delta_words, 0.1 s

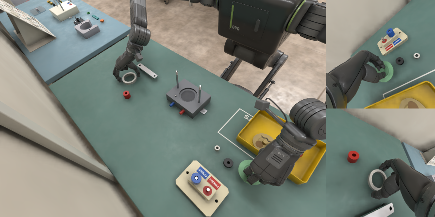R -247 587 593, 0 100 0, -99 0 -16, 81, tips 15 -1 124, 24 94 125, 7 95 125, -10 40 66, -21 39 60. L 200 549 121, 0 100 0, 73 0 68, 8, tips 15 -35 124, 24 -58 125, 6 -59 125, -9 -40 61, -21 -40 55. Base. Camera 606, -11 83 55, 99 13 0

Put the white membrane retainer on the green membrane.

R left 1 away 1 tipaway 0t500500500i500500500m500499500r500500500l500500500 L left 23 up 29 away 43 cw 2 close 8t501491497i499504498m500503499r499500497l500500499 B500500500
